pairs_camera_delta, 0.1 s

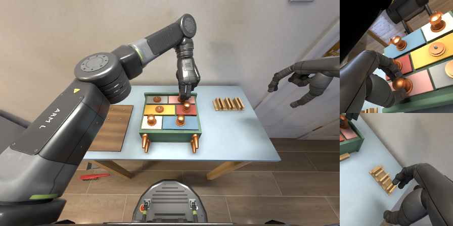R 343 -53 340, 0 60 80, -33 -75 57, 55, tips 15 12 125, 24 81 125, 6 82 125, -10 40 66, -22 39 59. L 52 -82 479, 1 60 80, -21 -78 59, 20, tips 15 -29 125, 24 -64 125, 6 -65 125, -10 -43 56, -22 -42 51. Base. Head 0 46. Camera 469, 0 -60 -80

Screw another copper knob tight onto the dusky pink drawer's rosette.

R: position x=+0 y=+0 z=+0 grip=+1 thumb thumb_x=+0 thumb_y=-1 thumb_z=+0 index index_x=+0 index_y=+0 index_z=+0 middle middle_x=+0 middle_y=+0 middle_z=+0 ring ring_x=+0 ring_y=+0 ring_z=+0 little little_x=+0 little_y=+1 little_z=+0 | L: position x=+0 y=+0 z=+0 rotation rx=+0.0 ry=-2.1 rz=-2.7 grip=+1 thumb thumb_x=+0 thumb_y=+1 thumb_z=+0 index index_x=+0 index_y=-1 index_z=+0 middle middle_x=+0 middle_y=-1 middle_z=+0 ring ring_x=+0 ring_y=+1 ring_z=+0 little little_x=+1 little_y=+0 little_z=+0 | base forward=+0 left=+0 turn_left=+0.0
